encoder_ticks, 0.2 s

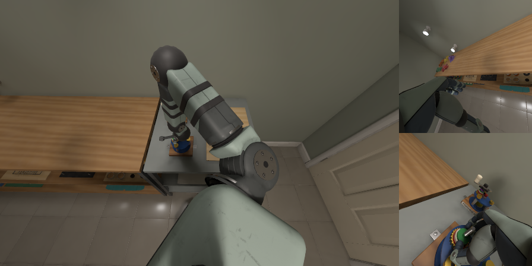R joints 119 12 -3 122 15 40 46, 451 -306 93, 17 21 -96, 68 -73 -4, 18, tips 14 17 90, 14 60 92, 5 36 59, -8 34 52. L joints 151 49 52 106 68 -10 -37, 511 278 422, 0 0 -100, -100 0 0, 81, tips 13 10 103, 18 -89 104, 3 -89 105, -11 -90 102. Torso joints 811. Base. Head -54 55. Camera 97 -58 733, 33 -46 -82, -81 -59 0
3403,2179,2009,3441,2215,2501,2571,18,14,17,90,14,60,92,5,36,59,-8,34,52,3766,2608,2643,3251,2817,1937,1631,81,13,10,103,18,-89,104,3,-89,105,-11,-90,102,811,0,0,2048,1432,2675

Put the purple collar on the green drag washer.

3403,2179,2010,3441,2215,2501,2571,18,15,18,90,14,61,91,5,36,62,-8,34,55,3766,2608,2643,3251,2817,1937,1631,81,13,10,103,18,-89,104,3,-89,105,-11,-90,102,811,0,0,2048,1433,2675
